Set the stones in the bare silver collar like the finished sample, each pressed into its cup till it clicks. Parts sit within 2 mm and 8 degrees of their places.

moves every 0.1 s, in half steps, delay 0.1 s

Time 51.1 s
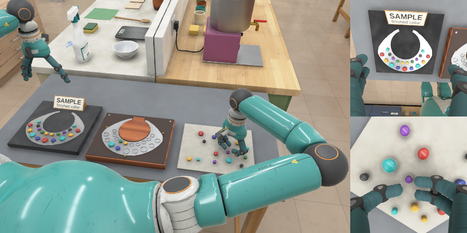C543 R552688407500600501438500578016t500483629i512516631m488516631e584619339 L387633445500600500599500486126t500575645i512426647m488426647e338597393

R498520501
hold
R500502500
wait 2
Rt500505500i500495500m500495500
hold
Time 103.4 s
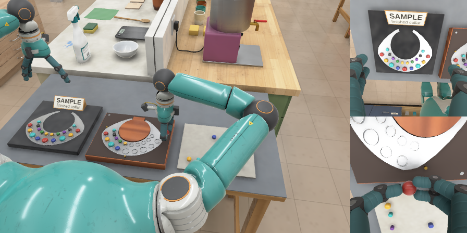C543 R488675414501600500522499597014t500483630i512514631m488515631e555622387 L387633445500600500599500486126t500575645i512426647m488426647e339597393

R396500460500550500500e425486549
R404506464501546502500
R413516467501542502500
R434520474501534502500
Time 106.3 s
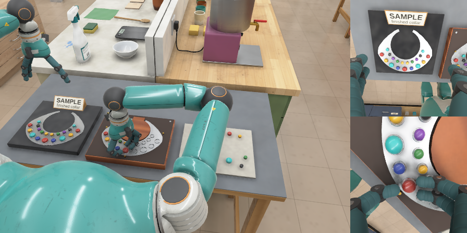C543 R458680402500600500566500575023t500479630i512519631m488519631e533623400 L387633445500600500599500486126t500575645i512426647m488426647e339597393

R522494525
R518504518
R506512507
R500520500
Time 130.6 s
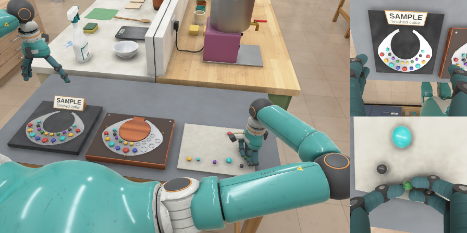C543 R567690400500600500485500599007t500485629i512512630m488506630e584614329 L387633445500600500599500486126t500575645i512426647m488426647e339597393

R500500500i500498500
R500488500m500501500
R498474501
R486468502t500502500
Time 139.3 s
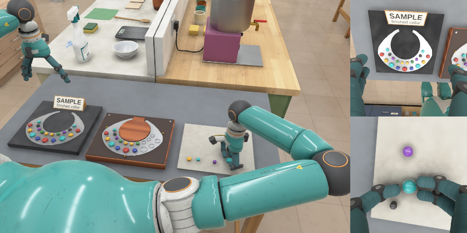C543 R551690396500600500485500599023t500479630i512519630m488519630e584615332 L387633445500600500599500486126t500575645i512426647m488426647e338597393

hold
R500502500
hold
Rt500503500i500496500m500496500
Rt500504500
R500500500i500495500m500496500
Rt500503500i500496500m500496500
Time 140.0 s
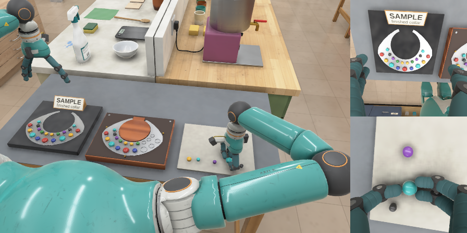C543 R551690396500600500485500599016t500483629i512516630m488516630e584615332 L387633445500600500599500486126t500575645i512426647m488426647e338597393

Rt500498500i500495500m500496500
Ri500501500m500498500
Rt500500499i500500499m500500499
Ri500501500m500501500
R500498500t500503500i500499500
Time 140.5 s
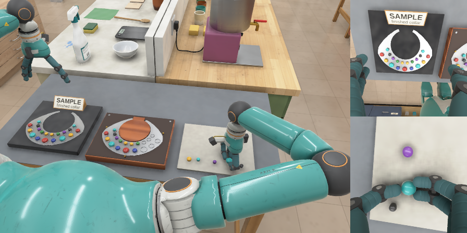C543 R551690396500600500485500599016t500481629i512515630m488514630e584615332 L387633445500600500599500486126t500575645i512426647m488426647e338597393

R500486500
R498474501m500499500
R485470500500502500500
R468468503500504500500i500498499
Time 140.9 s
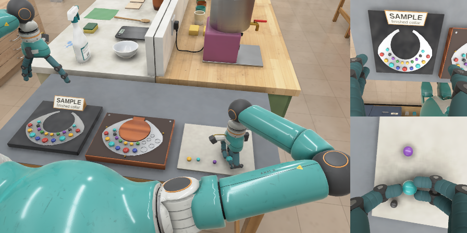C543 R550686396500600500485500599015t500483630i512515631m488515631e584614331 L387633445500600500599500486126t500575645i512426647m488426647e338597393

R442452507500508500500
R419440509500512500500
R401458511500514500500e485510577
R391486511500514500500e478514594
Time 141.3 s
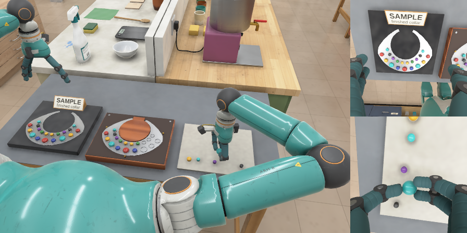C543 R536675398500600501493499600015t500483630i512515631m488515631e583616343 L387633445500600500599500486126t500575645i512426647m488426647e339597393

R384498511500514500500e469518605
R386500511498514501500
R389500512498516501500
R387500513501516502500
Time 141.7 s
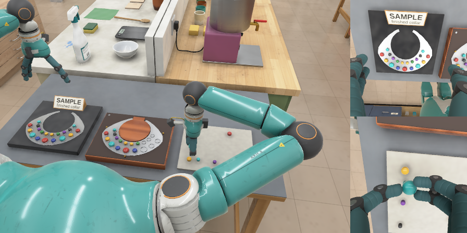C543 R510675400501600500503500600015t500483630i512515631m488515631e573620367 L387633445500600500599500486126t500575645i512426647m488426647e339597393

R387500513501516502500
R388502510500516500500e417502591
R399510511500514500500e420504576
R413518509501510502500e428510559
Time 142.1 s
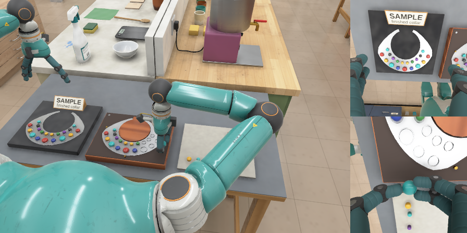C543 R486675403501600500515500599015t500483630i512515631m488515631e555622387 L387633445500600500599500486126t500575645i512426647m488426647e339597393

R441518505501508502500
R464514504
R484512503
R496510499
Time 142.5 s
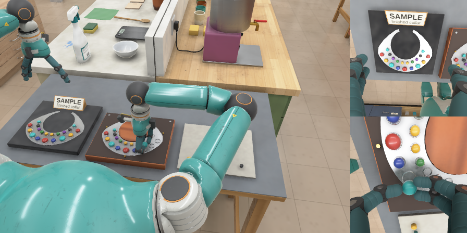C543 R474679404500600500520500598015t500483630i512515631m488515631e547624393 L387633445500600500599500486126t500575645i512426647m488426647e339597393

hold
hold
hold
R501508502500502500500
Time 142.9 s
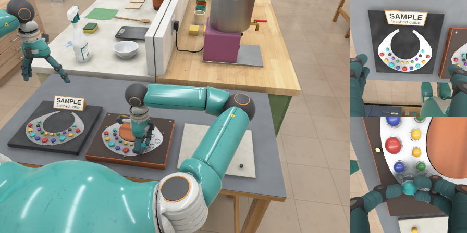C543 R474680404500600500520500598015t500483630i512515631m488515631e548624393 L387633445500600500599500486126t500575645i512426647m488426647e339597393

R501516502
R500516500500500500500
R500510500
R500506500
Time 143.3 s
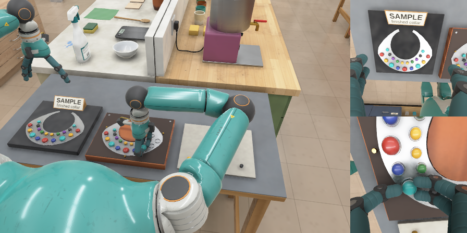C543 R474683404500600500520500598015t500483630i512515631m488515631e548626393 L387633445500600500599500486126t500575645i512426647m488426647e339597393

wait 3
Rt500501500i500499500
Rt500499500i500501500m500501500
Rt500497500i500502500m500502500
Rt500496500i500504500m500504500
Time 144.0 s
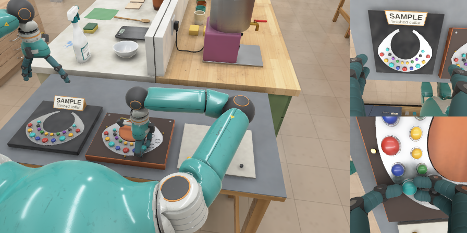C543 R474683404500600500520500598015t500482630i512515631m488515631e548626393 L387633445500600500599500486126t500575645i512426647m488426647e339597393

Ri500503500
Rt500499500
Ri500502500
R500498500i500501500
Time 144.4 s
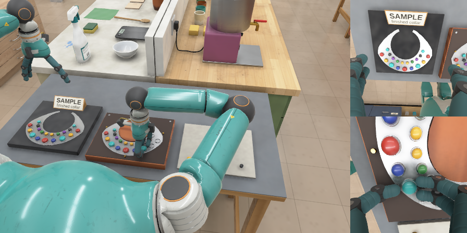C543 R474683404500600500520500598022t500479630i512518631m488519631e548626393 L387633445500600500599500486126t500575645i512426647m488426647e339597393

R500488500
R501478504
R506482519
R507492531
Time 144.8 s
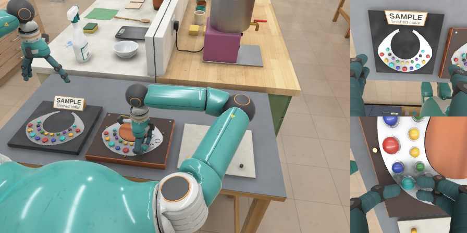C543 R474680406500600500520500598022t500479630i512519631m488519631e548625393 L387633445500600500599500486126t500575645i512426647m488426647e339597393

R505504524
R500514508
R498520501
R500524500
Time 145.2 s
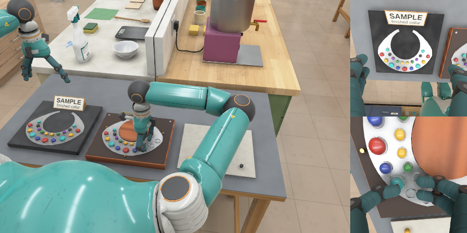C543 R475681409500600500520500598021t500480628i512519631m488519631e548626393 L387633445500600500599500486126t500575645i512426647m488426647e339597393

R501524502
Rt500498504
Rt500498505
Rt500498506
R501514504t500500506i500497500m500497500
